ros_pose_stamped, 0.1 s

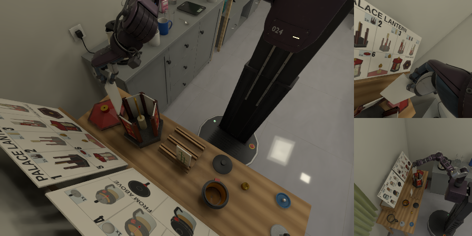R 615 -317 365, 10 -10 -99, 67 -72 15, 0, tips 13 33 104, 20 45 105, 5 45 105, -9 35 47, -18 35 43. Base. Camera 757 77 732, -41 -35 -84, -66 75 1
pose: {position: {x: 0.6152, y: -0.3170, z: 0.3653}, orientation: {x: 0.928, y: 0.366, z: 0.029, w: 0.067}}
gripper: {position: 0.0000}
thumb: {thumb_x: 0.0128, thumb_y: 0.0331, thumb_z: 0.1041}
index: {index_x: 0.0197, index_y: 0.0453, index_z: 0.1050}
middle: {middle_x: 0.0054, middle_y: 0.0447, middle_z: 0.1052}
ring: {ring_x: -0.0088, ring_y: 0.0353, ring_z: 0.0473}
little: {little_x: -0.0184, little_y: 0.0350, little_z: 0.0427}
base: {forward: 0.0000, left: 0.0000, turn_left: 0.000}

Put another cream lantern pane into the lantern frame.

pose: {position: {x: 0.6019, y: -0.3511, z: 0.3503}, orientation: {x: 0.943, y: 0.323, z: 0.025, w: 0.074}}
thumb: {thumb_x: 0.0139, thumb_y: 0.0461, thumb_z: 0.0991}
index: {index_x: 0.0186, index_y: 0.0392, index_z: 0.1025}
middle: {middle_x: 0.0048, middle_y: 0.0383, middle_z: 0.1018}
ring: {ring_x: -0.0090, ring_y: 0.0354, ring_z: 0.0472}
little: {little_x: -0.0180, little_y: 0.0345, little_z: 0.0429}
